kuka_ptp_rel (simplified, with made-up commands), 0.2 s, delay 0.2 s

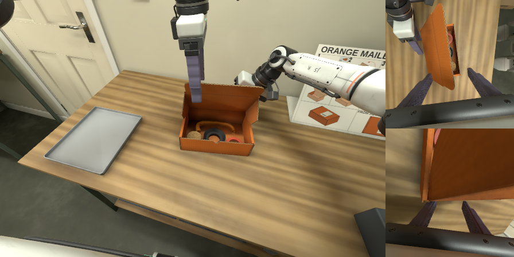R joints 88 14 -103 44 -60 62 18, 653 -66 857, 11 43 -90, -9 90 42, 69. L joints 115 15 -102 69 -61 90 -35, 518 51 1049, -3 -10 -99, -100 -4 3, 98. Torso joints 331. Base. Head 9 49. Camera 147 11 1297, 65 10 -75, 15 -99 0

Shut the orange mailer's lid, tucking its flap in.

R: PTP_REL {A1 -0.14, A2 -0.27, A3 0.05, A4 -0.39, A5 0.02, A6 0.03, A7 -0.12}
L: PTP_REL {A1 -2.11, A2 -3.81, A3 -0.59, A4 -0.70, A5 0.19, A6 -0.66, A7 2.45}
L: GRIP(101.1)
